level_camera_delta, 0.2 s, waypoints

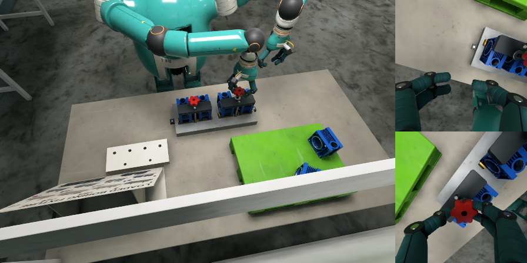R 168 641 559, 0 100 -1, -79 1 61, 33, tips 0 -24 144, 12 25 146, -12 25 146. L 294 601 670, 0 100 0, -91 0 -42, 33, tips 0 26 129, 12 -25 131, -12 -24 130. Base. Camera 822, -1 87 50, 100 1 0

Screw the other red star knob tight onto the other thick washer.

R499507501500500500485t500531486i500473490m500472489 L500500500500500500499t500500500i500500500m500500500 B500500500
